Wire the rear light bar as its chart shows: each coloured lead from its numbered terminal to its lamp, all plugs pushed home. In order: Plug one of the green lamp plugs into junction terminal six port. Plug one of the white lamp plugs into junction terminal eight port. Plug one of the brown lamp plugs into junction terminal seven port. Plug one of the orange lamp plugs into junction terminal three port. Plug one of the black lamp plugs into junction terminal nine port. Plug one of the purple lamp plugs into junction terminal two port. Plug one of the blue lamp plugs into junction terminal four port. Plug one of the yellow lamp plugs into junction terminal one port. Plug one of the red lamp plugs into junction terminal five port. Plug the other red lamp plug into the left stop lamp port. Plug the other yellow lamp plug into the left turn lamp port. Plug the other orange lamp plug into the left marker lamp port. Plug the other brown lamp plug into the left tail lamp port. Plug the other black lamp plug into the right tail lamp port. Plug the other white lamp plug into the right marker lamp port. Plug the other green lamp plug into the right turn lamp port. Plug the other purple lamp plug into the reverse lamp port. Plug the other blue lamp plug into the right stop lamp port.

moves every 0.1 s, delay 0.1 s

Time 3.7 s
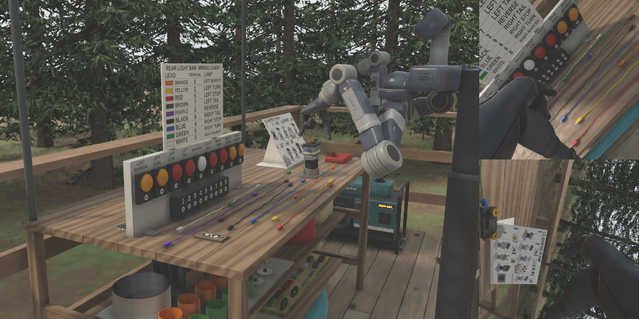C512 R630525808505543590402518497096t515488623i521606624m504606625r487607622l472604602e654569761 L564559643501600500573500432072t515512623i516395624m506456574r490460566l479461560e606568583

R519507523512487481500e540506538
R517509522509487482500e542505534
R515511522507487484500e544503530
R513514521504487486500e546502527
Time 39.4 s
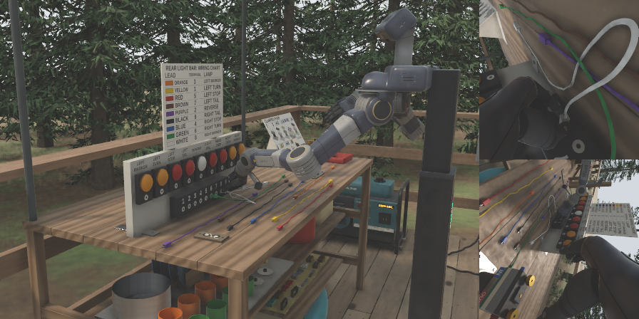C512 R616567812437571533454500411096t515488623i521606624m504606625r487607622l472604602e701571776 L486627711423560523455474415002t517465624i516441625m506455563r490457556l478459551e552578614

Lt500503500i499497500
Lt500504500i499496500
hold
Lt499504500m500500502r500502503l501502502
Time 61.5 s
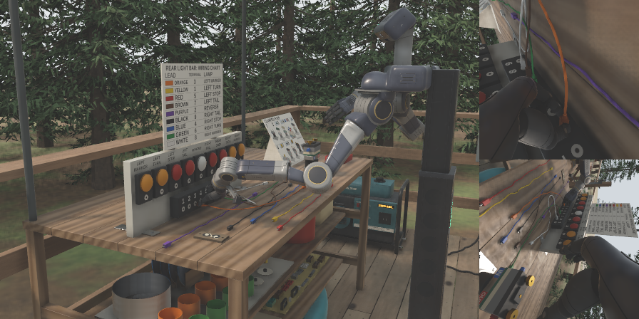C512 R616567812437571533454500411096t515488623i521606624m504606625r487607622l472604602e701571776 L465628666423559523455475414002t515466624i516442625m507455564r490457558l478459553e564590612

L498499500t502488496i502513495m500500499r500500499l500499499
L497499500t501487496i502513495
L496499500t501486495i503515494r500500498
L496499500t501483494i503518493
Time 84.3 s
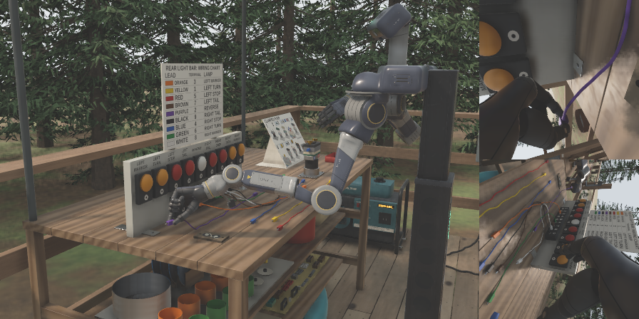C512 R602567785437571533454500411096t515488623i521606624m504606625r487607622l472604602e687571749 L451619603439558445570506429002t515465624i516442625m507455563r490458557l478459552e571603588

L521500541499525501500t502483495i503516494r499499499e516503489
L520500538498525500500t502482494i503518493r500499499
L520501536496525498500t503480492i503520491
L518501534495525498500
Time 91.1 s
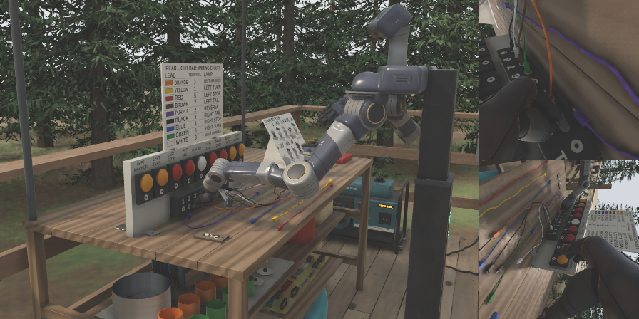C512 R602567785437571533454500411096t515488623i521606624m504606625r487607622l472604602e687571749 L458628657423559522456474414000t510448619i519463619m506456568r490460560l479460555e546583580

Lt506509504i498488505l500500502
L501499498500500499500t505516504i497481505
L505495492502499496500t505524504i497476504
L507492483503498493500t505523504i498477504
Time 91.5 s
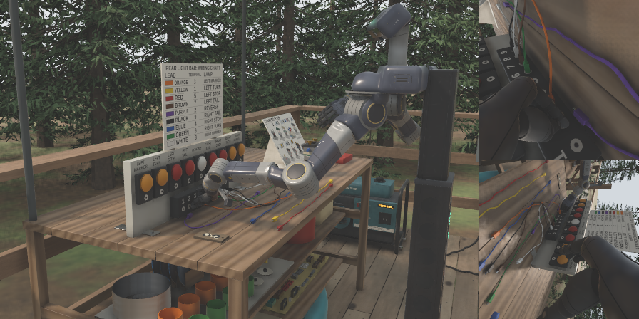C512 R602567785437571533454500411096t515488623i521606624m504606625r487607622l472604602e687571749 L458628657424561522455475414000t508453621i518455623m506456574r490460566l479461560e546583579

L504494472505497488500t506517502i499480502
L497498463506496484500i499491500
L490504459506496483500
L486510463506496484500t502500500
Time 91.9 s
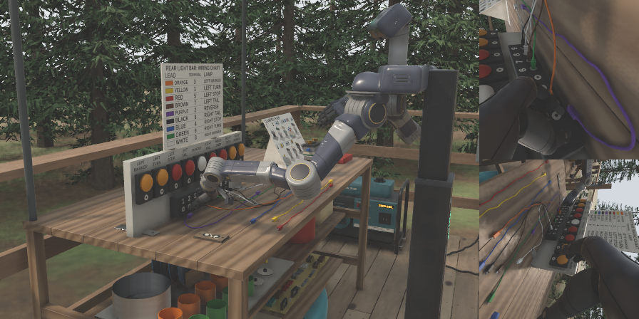C512 R602567785437571533454500411096t515488623i521606624m504606625r487607622l472604602e687571749 L458627641437574524457493410014t514474624i516433626m506456574r490460566l479461560e545581576

L489515475504498490500t501500501
L494517487
L497516494
L499512498500499500500
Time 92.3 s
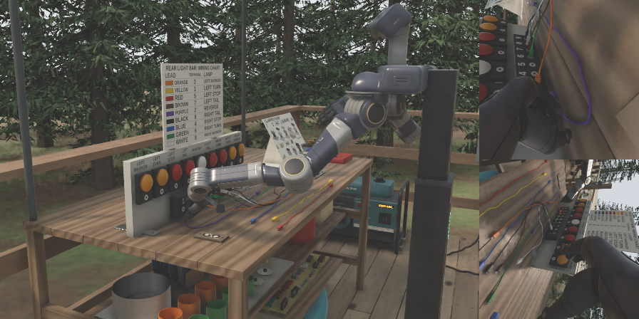C512 R602567785437571533454500411096t515488623i521606624m504606625r487607622l472604602e687571749 L454634634444579526458500409015t515474625i515433626m506456574r490460566l479461560e542579580

L500506500
hold
hold
Lt501498500i500502500
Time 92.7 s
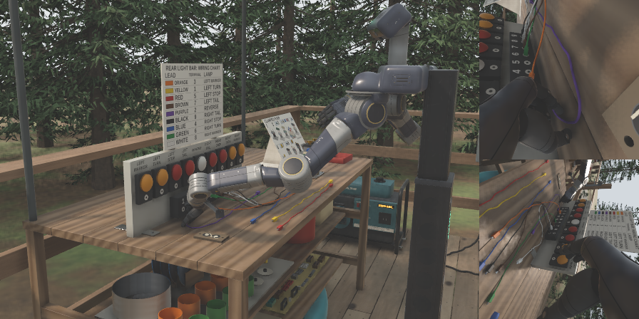C512 R602567785437571533454500411096t515488623i521606624m504606625r487607622l472604602e687571749 L454636634444579526459500409014t515473625i515433626m506456574r490460566l479461560e541579581

L500502499499500500500t500494500i500506500
hold
Lt501494500i501507500
Lt500495499i501509499
Lt500495500i501509499
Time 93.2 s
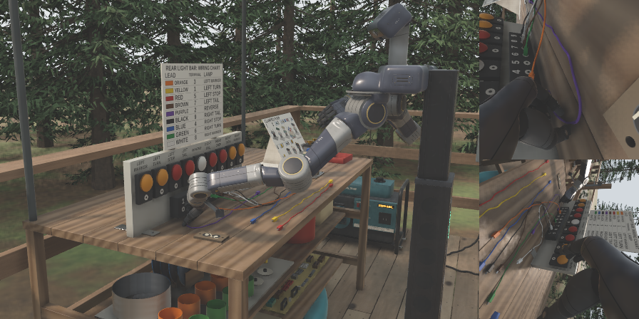C512 R602567785437571533454500411096t515488623i521606624m504606625r487607622l472604602e687571749 L454635635444579526459500409005t515467625i515437627m506456574r490460566l479461560e541579582

L500503498t500495500i501509499
Li501508499
Lt500495500i501509499
Lt500495500i501509499
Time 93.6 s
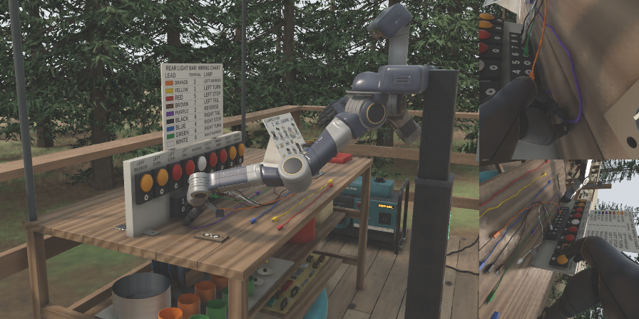C512 R602567785437571533454500411096t515488623i521606624m504606625r487607622l472604602e687571749 L454635635444579526459500409000t515462625i516442627m506456574r490460566l479461560e541579582

Lt500495500i502509498
Lt500494500i502509498
Lt500494500
Lt500494499
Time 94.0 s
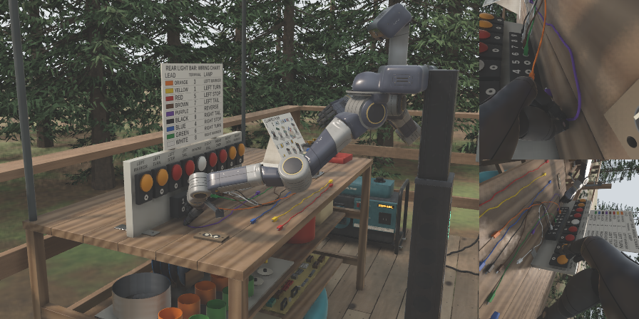C512 R602567785437571533454500411096t515488623i521606624m504606625r487607622l472604602e687571749 L454635635444579526459500409000t515458626i517447626m506456574r490460566l479461560e541579582

Lt501495498i501507498
Lt501488496i502513496m500500497r500499498l500499498
L501502498t502483494i503518493r500500497l501500497
Lt502482494i503518493m500500497l501500497
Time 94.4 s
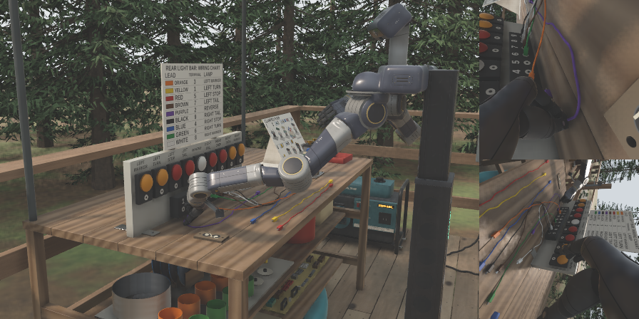C512 R602567785437571533454500411096t515488623i521606624m504606625r487607622l472604602e687571749 L454635635444579525459500409000t514457625i517448626m506456572r490460564l479460558e541579582

Lm500500497r500500497l501499497
Lm500500497r500500497l501500498
Li503518493m500500497l500500498
Lm500500497r500500497l500500498
Lm500500497l500500498
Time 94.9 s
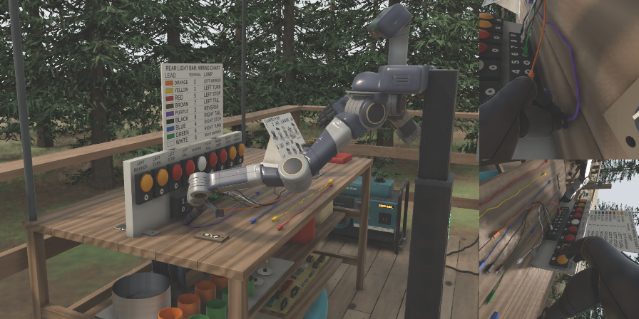C512 R602567785437571533454500411096t515488623i521606624m504606625r487607622l472604602e687571749 L454635635444579525459500409000t513457625i518449626m506456567r490460560l479460554e541579581

Li502518492m500500497r500499497l500499498
Lt503481493i502518492m500500497l500499498
L506503497499497499500e506503492
L511503498499494500500m500499498r500499499e514509486
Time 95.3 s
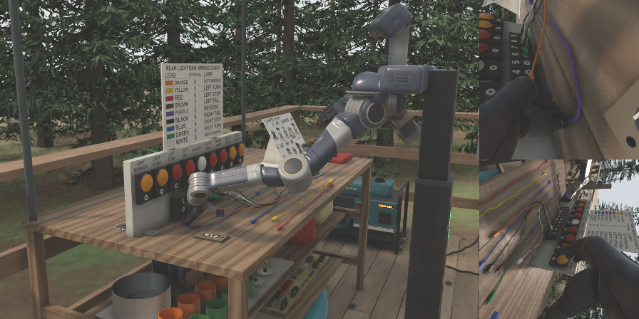C512 R602567785437571533454500411096t515488623i521606624m504606625r487607622l472604602e687571749 L455636634443579523462499408000t512457625i517449625m506456564r490459557l478459552e542579580

L515503499500493500500l500499499e518512485
L517502499500493499500r500499499e519513487
L516502499500494499500r499499499e518512489
L515502500500494500500r499499499
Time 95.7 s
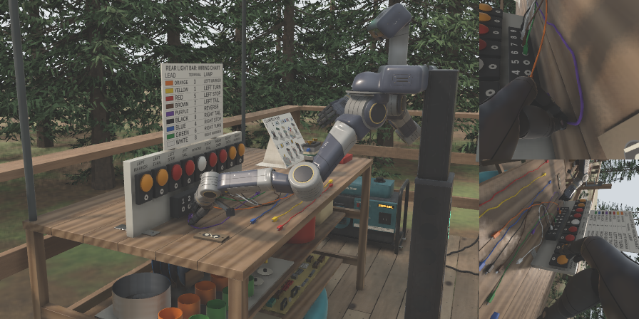C512 R602567785437571533454500411096t515488623i521606624m504606625r487607622l472604602e687571749 L461636634441579518471500404000t511457625i517450625m506455563r490458556l478458551e550585574

L515502500500493500500r499498499
L515502500500493499500
L510502500r500499500
hold
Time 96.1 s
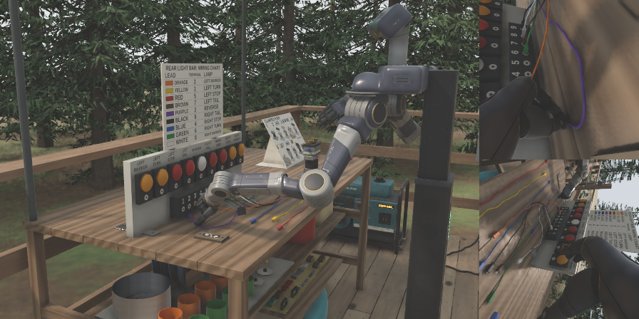C512 R602567785437571533454500411096t515488623i521606624m504606625r487607622l472604602e687571749 L465636634440579513478500402000t511457625i517450625m506455563r490457556l478458551e557588571

L502502499500500500500
hold
hold
L510502500500496499500
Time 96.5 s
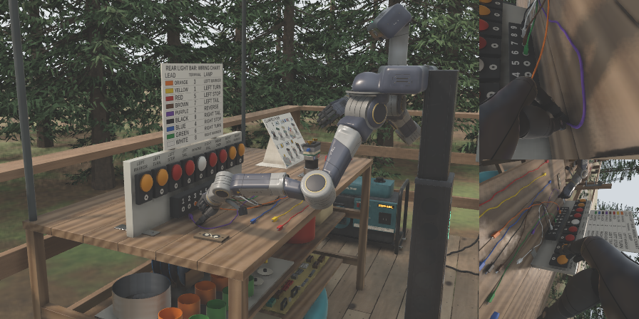C512 R602567785437571533454500411096t515488623i521606624m504606625r487607622l472604602e687571749 L465636634439579513479500402000t510457625i517450625m506455563r490457556l478458551e557589571

L518502502500492499500
L521502503499491500500
L521502503499491500500
L521502503500491499500
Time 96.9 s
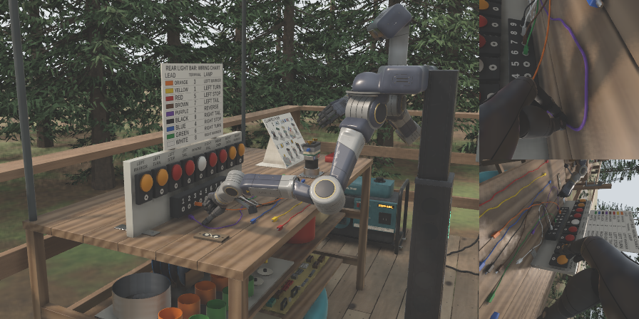C512 R602567785437571533454500411096t515488623i521606624m504606625r487607622l472604602e687571749 L473636634438578505491499400000t510457625i517450625m506455563r490457556l478458551e566593569

L521502502500491499500e522510501
L521502502500491499500e523511503
L521502503500491500500t505498500i500499500e525513507
L521502503500491500500t505500499m500501504r500502504l501501503
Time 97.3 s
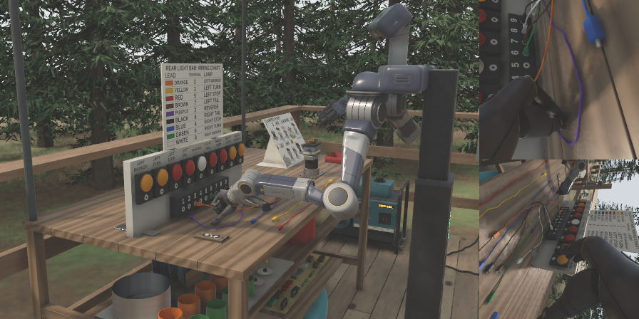C512 R602567785437571533454500411096t515488623i521606624m504606625r487607622l472604602e687571749 L481636635438578497505499400000t511457625i517449625m506455563r490457556l478458551e576599571

L519502503500491499500t504501499m500501507r500502506l501502505
L512502502500494499500t503496498i501505499m500501508r500502507l501502506
L505502500t503494498m500500504r500501503l500501503
L502502499i501505498m500500501
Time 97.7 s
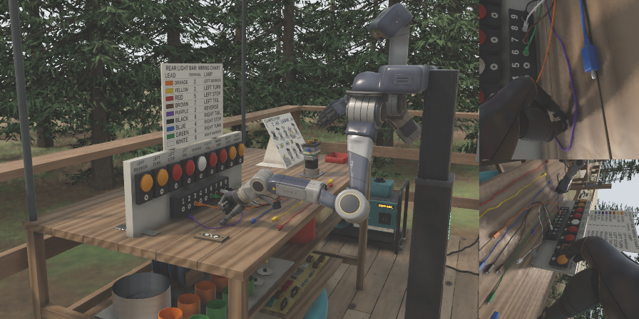C512 R602567785437571533454500411096t515488623i521606624m504606625r487607622l472604602e687571749 L486636636439578492513500401000t513459624i517448626m506456571r490459563l479461557e583602575

Lm500500498r500500498l500500499
Lt502495498
L501497498500504496500t502497498i501503499m500500499r500499499
L499487498500510490500t502506500i500495501m500500502r500500502l501500501
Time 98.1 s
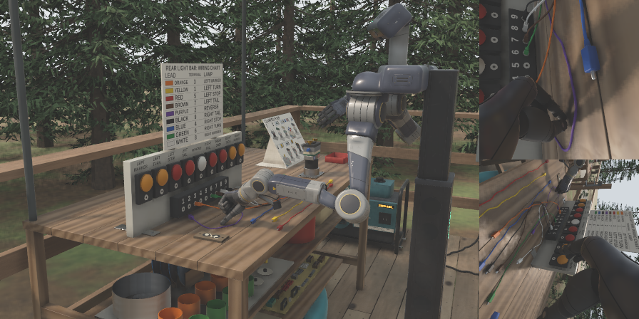C512 R602567785437571533454500411096t515488623i521606624m504606625r487607622l472604602e687571749 L486635636442581494509499400000t513459624i517448625m506456569r490459561l478461556e582601573

L491479501500516487500t502515500i499485501m500500505r500500504l501501502
L481479507500520486500t502517500i499482500m500500505r500501505l501501503
L472480512500523489500i499487499r500500502l500500502
L468482515500525494500t500506500r500500502
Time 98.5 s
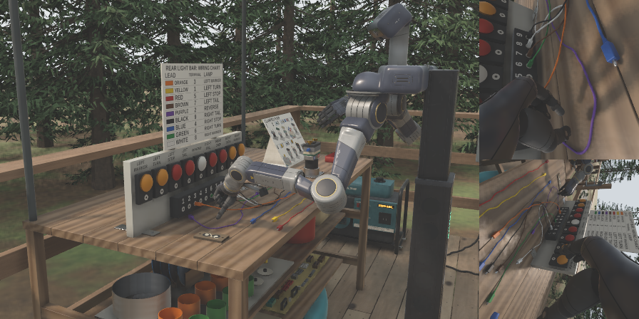C512 R602567785437571533454500411096t515488623i521606624m504606625r487607622l472604602e687571749 L477626640458590509477499403016t515475624i516431625m506456574r490460565l479461559e557586568

L469485516501525500500l500500501
L470488516503524506500i499500500l500500501
L473490514506522509500t500499500
L477492510507520510500
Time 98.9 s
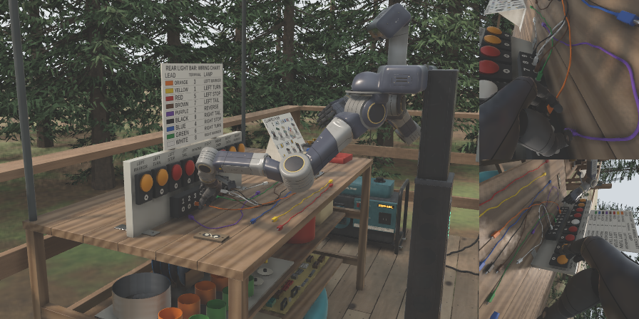C512 R602567785437571533454500411096t515488623i521606624m504606625r487607622l472604602e687571749 L464621648457585529445501416017t515475624i515431625m506456574r490460566l478461560e539575580

L484495506506514509500
L493498503503506505500
L499499500
hold
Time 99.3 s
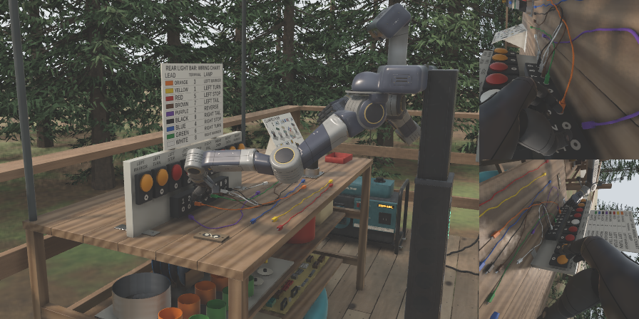C512 R602567785437571533454500411096t515488623i521606624m504606625r487607622l472604602e687571749 L461620650455581537438500422017t515475624i515431625m506456574r490460566l478461560e536573585

hold
hold
L499510499504501505500t500501500i500499500
L496519500509501511500t500496500i500503500m500500499r500500499l500500499
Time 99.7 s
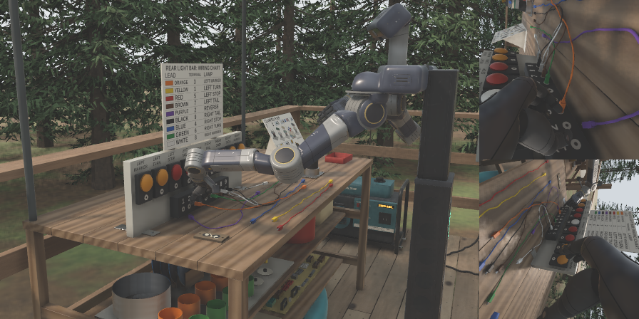C512 R602567785437571533454500411096t515488623i521606624m504606625r487607622l472604602e687571749 L461622650453579539437500422017t515475624i515430625m506456574r490460566l478461560e536574585

L495522501511501513500t501499500i500501500m499500500l501500500
L495521501510501513500t500497500i500503500m500500499l500500499
L496521501507501509500t500501500i500499500m500500501l501500500
L497521501504501505500t500497500i500503500
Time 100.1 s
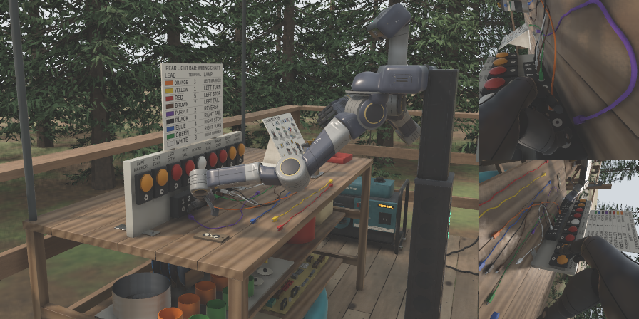C512 R602567785437571533454500411096t515488623i521606624m504606625r487607622l472604602e687571749 L457632651441563550436501423014t515473624i515432625m506456574r490460566l479461559e540581588

L497517502t500497500i500503500l500500501
L498512501
L499506500t500499500i500501500
Lt500495499i500505499m500500498r500500498l500499498
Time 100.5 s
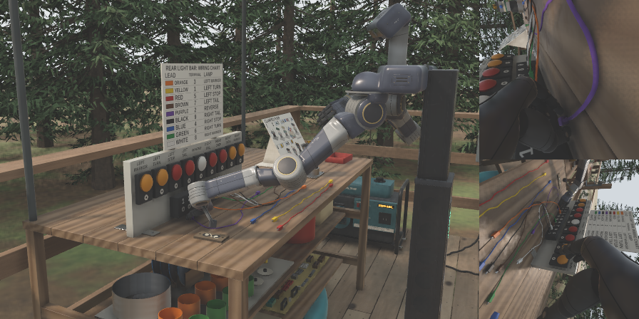C512 R602567785437571533454500411096t515488623i521606624m504606625r487607622l472604602e687571749 L456636652440562551435500424010t515470624i515435625m506456574r490460566l478461560e539580593

Lt501493498i501508498m500500497r500500497l501500497
Lm500500497l501499497
L501501498t501495499m500500497r500500497l501499497
Li501506499m500500497r500500497
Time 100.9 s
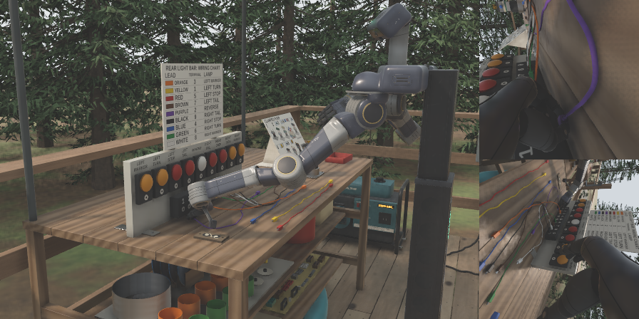C512 R602567785437571533454500411096t515488623i521606624m504606625r487607622l472604602e687571749 L456636652440562551435500424003t515465623i515438625m506456571r490460563l479460556e538580593

Lm500500497l500500498
Lm500500497r500500497l500500498
Lt500496499i501507498m500500497l500500498
Lt500495499m500500497r500499497l500499498
L502501498t500494499i501508498m500500497l500499498
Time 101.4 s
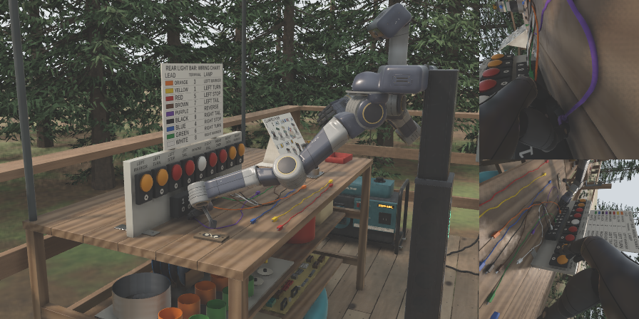C512 R602567785437571533454500411096t515488623i521606624m504606625r487607622l472604602e687571749 L456636652440562551435500424002t515465623i515439625m507456566r490459559l479460553e538580593

L504500497t501493498i502509497m500500497r500499498l500499498
L505500496500498500500t501492498i502510497m500499498r500499498e506505489
L506500495500493500500m500499498
L506501495499487500500r499499499
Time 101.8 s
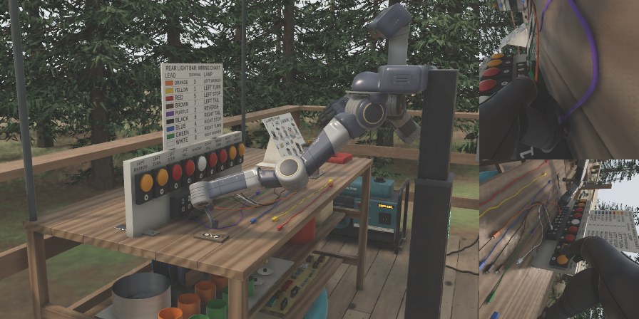C512 R602567785437571533454500411096t515488623i521606624m504606625r487607622l472604602e687571749 L458636650436562546441500419002t515464623i516440625m507455563r490458556l478459551e542583588

L506501495499485500500r499499500
L506501495500484500500
L505501495500484500500
L505500495500484500500
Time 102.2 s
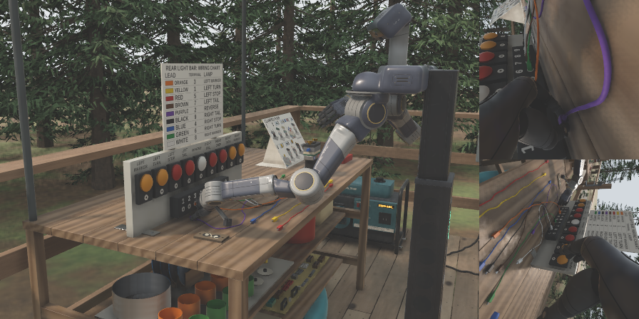C512 R602567785437571533454500411096t515488623i521606624m504606625r487607622l472604602e687571749 L459636648427562530462500408002t515464623i516440625m507455563r490457556l478459551e553591582

L505500495500484500500
L505500495500484500500
L504500495500484500500e516508495
L504500496500485500500e514506496
